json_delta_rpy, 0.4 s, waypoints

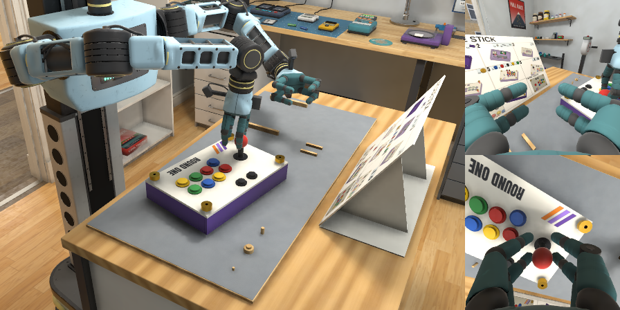R 463 63 117, -7 -5 -100, -46 89 -1, 25, tips 18 -21 131, 19 20 131, -19 22 131, -19 -23 132. L 529 269 178, 78 -63 -7, -63 -78 0, 39, tips 18 28 112, 19 -28 112, -19 -27 112, -19 27 112. Base. Camera 1082 -743 679, -52 68 -52, 78 63 3

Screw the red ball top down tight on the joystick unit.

{"right": {"position": {"x": -2.3, "y": 9.9, "z": 0.5}, "rotation": {"roll": 0.1, "pitch": 0.2, "yaw": -32.0}, "grip": 0.39, "thumb": {"thumb_x": 0.0, "thumb_y": -9.0, "thumb_z": 0.0}, "index": {"index_x": 0.0, "index_y": 10.0, "index_z": 0.0}, "middle": {"middle_x": 0.0, "middle_y": 0.3, "middle_z": -2.1}, "ring": {"ring_x": 0.0, "ring_y": 1.8, "ring_z": -3.1}}, "left": {"position": {"x": 0.1, "y": 0.1, "z": -0.1}, "thumb": {"thumb_x": 0.0, "thumb_y": 0.1, "thumb_z": 0.1}, "index": {"index_x": 0.0, "index_y": 0.0, "index_z": 0.1}, "middle": {"middle_x": 0.0, "middle_y": -0.7, "middle_z": 0.1}, "ring": {"ring_x": 0.0, "ring_y": 0.0, "ring_z": 0.1}}}
